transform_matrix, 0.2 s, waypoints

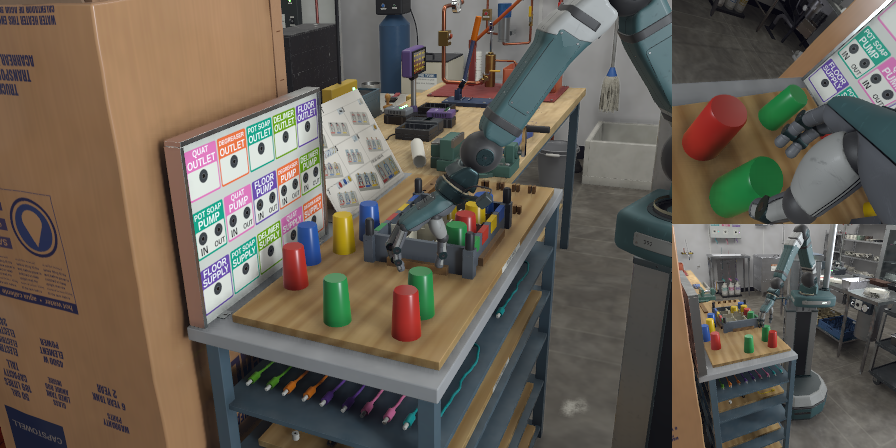R 435 -332 129, 0 0 -100, 73 -69 0, 57, tips 15 11 125, 24 83 125, 6 82 126. Base. Camera 1341 450 689, -62 -69 -37, -73 68 -5
matrix: 0.687 0.727 0.002 0.435 0.727 -0.687 0.000 -0.332 0.002 0.002 -1.000 0.129; gripper: 0.057; thumb: 0.015 0.011 0.125; index: 0.024 0.083 0.125; middle: 0.006 0.082 0.126
base: 0.000 0.000 0.000

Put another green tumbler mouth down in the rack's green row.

matrix: 0.688 0.726 0.001 0.434 0.726 -0.688 -0.002 -0.331 0.000 0.002 -1.000 0.113
